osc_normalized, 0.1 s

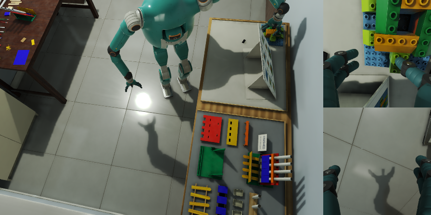R 72 -418 339, 0 -1 -100, 1 100 -1, 126, tips 0 -75 146, 12 74 147, -12 74 147. L 274 666 854, -4 -9 -100, 47 88 -9, 63, tips 0 40 145, 12 -40 147, -12 -40 146. Base. Camera 1244 -280 2304, -42 3 -91, 28 95 -10

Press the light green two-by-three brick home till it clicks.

[0.000, 0.000, 0.000, 0.000, 0.000, 0.000, -1.00, 0.000, 0.000, 0.000, 0.000, 0.000, 0.000, 0.000, 0.000, 0.000, 0.002, 0.003, -0.015, 0.000, 0.000, 0.000, -0.02, 0.000, 0.000, 0.000, 0.000, 0.000, 0.000, 0.000, 0.000, 0.000, 0.000, 0.000, 0.000]
